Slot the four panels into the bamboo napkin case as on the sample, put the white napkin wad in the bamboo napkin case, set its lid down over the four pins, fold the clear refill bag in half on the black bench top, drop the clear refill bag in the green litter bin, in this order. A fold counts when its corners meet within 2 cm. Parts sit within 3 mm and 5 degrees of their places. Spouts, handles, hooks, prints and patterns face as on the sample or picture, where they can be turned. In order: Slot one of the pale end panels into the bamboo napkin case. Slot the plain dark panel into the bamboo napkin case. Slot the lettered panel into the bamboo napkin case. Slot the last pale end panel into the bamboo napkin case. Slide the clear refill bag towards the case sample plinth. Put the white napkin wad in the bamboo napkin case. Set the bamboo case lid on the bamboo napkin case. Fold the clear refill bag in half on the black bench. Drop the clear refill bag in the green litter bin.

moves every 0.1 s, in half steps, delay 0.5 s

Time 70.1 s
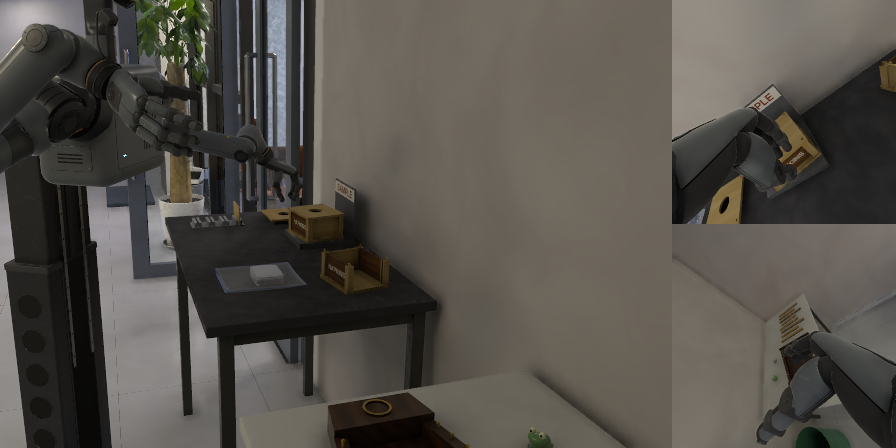C516 R443529511592527528516540410096t517487622i529606623m506607625r482607621e330565507 L462617760508600504408509463019t516471624i525435624m506435624r486435621e348559730

L439508589509502505500e499506496
L438508586509502505500
L438508586511502504500e502492507
L436510585509502503500e509508503
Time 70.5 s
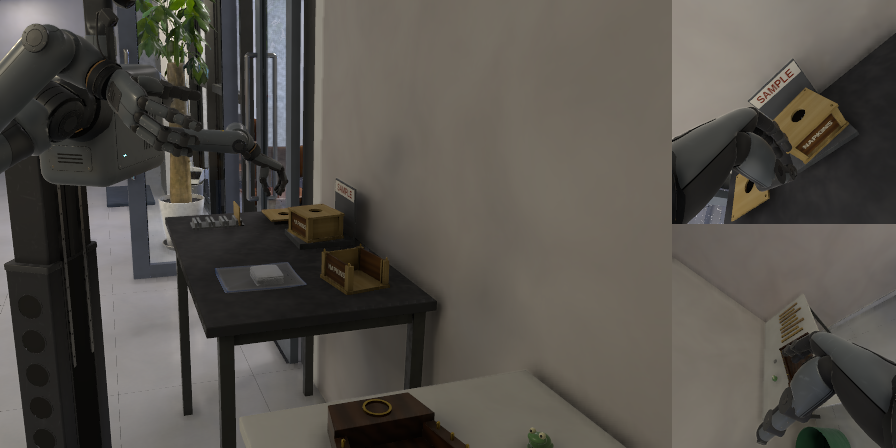C516 R443528511592527528516540410096t517487622i529606623m506607625r482607621e330565507 L450618778505599509407508464019t516471624i525435624m506435624r486435621e345565726

L434512585509500505500e514506507
L434512585509500505500
L434512583509502503500
L440522574509502503500
